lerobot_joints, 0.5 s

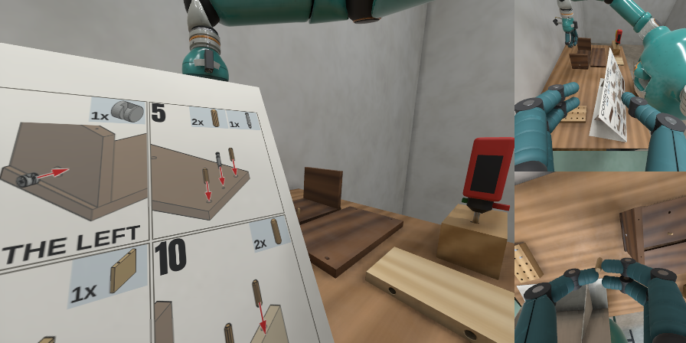R joints 135 64 -94 88 -65 90 -29, 541 -178 248, 0 0 -100, -19 -98 0, 3, tips 0 -11 130, 12 10 131, -12 9 131. L joints 94 115 -50 96 -8 89 -159, 379 302 424, -2 -89 -46, -100 2 0, 57, tips 0 38 146, 12 -36 146, -12 -36 147. Torso joints 402. Base. Camera 175 -52 209, 82 -56 -14, -56 -83 0
{"right_j1.pos": 135.1, "right_j2.pos": 64.3, "right_j3.pos": -94.2, "right_j4.pos": 88.3, "right_j5.pos": -65.4, "right_j6.pos": 90.1, "right_j7.pos": -28.8, "right_grip.pos": 2, "right_thumb_x.pos": 0.0, "right_thumb_y.pos": -10.8, "right_thumb_z.pos": 129.6, "right_index_x.pos": 11.5, "right_index_y.pos": 9.6, "right_index_z.pos": 131.0, "right_middle_x.pos": -11.5, "right_middle_y.pos": 9.0, "right_middle_z.pos": 130.8, "left_j1.pos": 93.9, "left_j2.pos": 115.4, "left_j3.pos": -50.3, "left_j4.pos": 95.8, "left_j5.pos": -7.8, "left_j6.pos": 89.2, "left_j7.pos": -159.4, "left_grip.pos": 45, "left_thumb_x.pos": 0.0, "left_thumb_y.pos": 37.9, "left_thumb_z.pos": 145.7, "left_index_x.pos": 11.5, "left_index_y.pos": -36.4, "left_index_z.pos": 146.4, "left_middle_x.pos": -11.5, "left_middle_y.pos": -36.3, "left_middle_z.pos": 147.0, "t1.pos": 401.9, "forward.pos": 0.0, "left.pos": 0.0, "turn_left.pos": 0.0}

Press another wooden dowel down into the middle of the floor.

{"right_j1.pos": 129.7, "right_j2.pos": 77.8, "right_j3.pos": -97.2, "right_j4.pos": 85.2, "right_j5.pos": -69.4, "right_j6.pos": 89.7, "right_j7.pos": -37.5, "right_grip.pos": 2, "right_thumb_x.pos": 0.0, "right_thumb_y.pos": -10.2, "right_thumb_z.pos": 129.2, "right_index_x.pos": 11.5, "right_index_y.pos": 9.8, "right_index_z.pos": 131.3, "right_middle_x.pos": -11.5, "right_middle_y.pos": 9.7, "right_middle_z.pos": 131.3, "left_j1.pos": 94.0, "left_j2.pos": 115.3, "left_j3.pos": -50.2, "left_j4.pos": 95.7, "left_j5.pos": -7.9, "left_j6.pos": 89.3, "left_j7.pos": -159.3, "left_grip.pos": 46, "left_thumb_x.pos": 0.0, "left_thumb_y.pos": 38.2, "left_thumb_z.pos": 145.7, "left_index_x.pos": 11.5, "left_index_y.pos": -36.9, "left_index_z.pos": 146.5, "left_middle_x.pos": -11.5, "left_middle_y.pos": -36.2, "left_middle_z.pos": 147.0, "t1.pos": 401.3, "forward.pos": -0.1, "left.pos": -0.1, "turn_left.pos": 0.0}
